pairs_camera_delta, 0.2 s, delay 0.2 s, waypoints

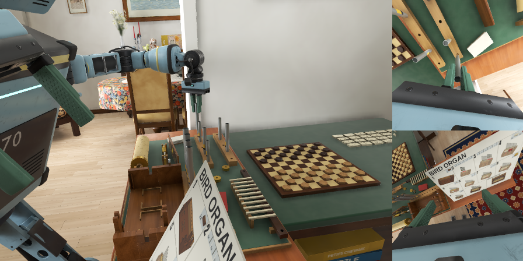R -139 8 246, 54 76 36, -4 46 -89, 110. L 2 -89 1071, 5 94 35, -85 -15 51, 14. Base. Camera 453, -5 -93 -36

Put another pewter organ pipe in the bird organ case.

R: position x=+0 y=+0 z=+0 | L: position x=-23 y=+3 z=-113 rotation rx=-0.3 ry=-8.5 rz=-3.2 grip=-13 | base forward=+0 left=+0 turn_left=+0.0
